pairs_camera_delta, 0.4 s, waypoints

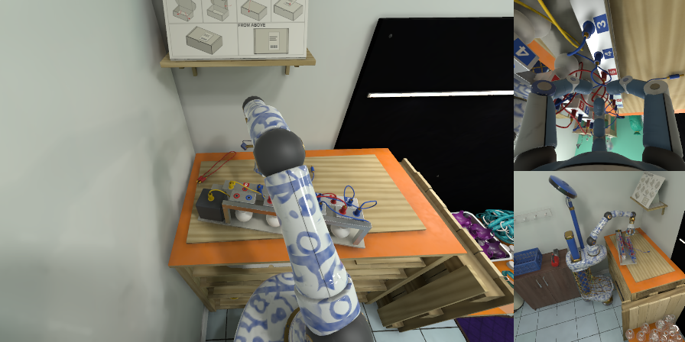R 60 5 782, 28 82 49, 81 -47 34, 23, tips 0 -19 133, 17 10 132, -17 10 133. Base. Head -3 46. Camera 1597, 0 -70 -72

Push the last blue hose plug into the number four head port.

position x=-6 y=-13 z=-5 rotation rx=-0.1 ry=+0.1 rz=+0.0 grip=-1 thumb thumb_x=+0 thumb_y=+0 thumb_z=+0 index index_x=+0 index_y=+0 index_z=+0 middle middle_x=+0 middle_y=+0 middle_z=+0 | base forward=+0 left=+0 turn_left=+0.0 | head pan=+0.0 tilt=+0.1
